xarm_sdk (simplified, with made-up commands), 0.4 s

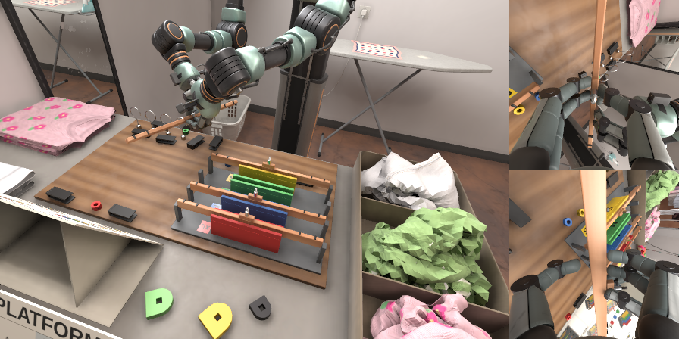R 520 -51 1011, 18 68 -71, 19 69 70, 34, tips 0 -26 129, 12 24 130, -12 24 130. L 583 -44 1029, -18 -66 -73, -16 -71 68, 4, tips 0 11 145, 12 -10 146, -12 -10 146. Base. Camera 1055 423 1397, -67 -37 -64, -53 85 6
right.set_servo_cartesian([520.2, -50.8, 1010.5, 135.3, -0.1, 165.0])
right.set_gripper_position(226)
right.move_thumb(0.0, -26.2, 129.1)
right.move_index(11.5, 24.3, 130.1)
right.move_middle(-11.5, 24.4, 130.2)
left.set_servo_cartesian([583.1, -44.0, 1029.0, 136.8, 1.4, -14.1])
left.set_gripper_position(27)
left.move_thumb(0.0, 11.2, 144.5)
left.move_index(11.5, -9.7, 146.2)
left.move_middle(-11.5, -10.0, 146.3)
base.move(0.0, 0.0, 0.0)

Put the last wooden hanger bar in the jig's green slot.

right.set_servo_cartesian([518.0, -60.2, 1033.9, 135.2, -0.1, 165.0])
right.set_gripper_position(229)
right.move_thumb(0.0, -27.0, 129.2)
right.move_index(11.5, 25.3, 130.0)
right.move_middle(-11.5, 25.4, 130.1)
left.set_servo_cartesian([589.0, -4.0, 1056.4, 145.4, -7.2, -24.4])
left.set_gripper_position(0)
left.move_thumb(0.0, -9.8, 133.3)
left.move_index(11.5, 7.8, 137.7)
left.move_middle(-11.5, 8.7, 137.3)
